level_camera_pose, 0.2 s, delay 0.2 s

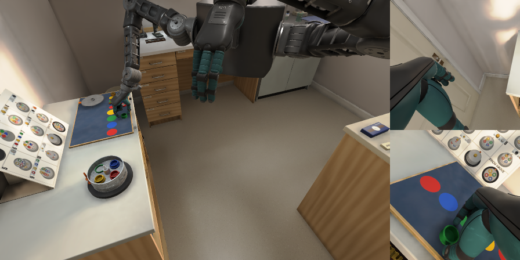R -426 645 875, -2 100 -1, -84 -2 -55, 25, tips 15 19 124, 15 75 126, 6 43 74, -10 40 66. L 23 199 378, 0 100 0, 42 0 91, 96, tips 15 12 123, 21 -106 124, 4 -106 125, -13 -107 122. Base. Camera 1537, -3 67 75, 100 4 0
R393661469498600499416498445025t500500500i500500500m500500500r500500500 L506550345500600500542500591096t500500500i500500500m500500500r500500500 B500500500

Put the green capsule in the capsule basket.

R393662469498600499416498445020t500505500i500494500m499500500
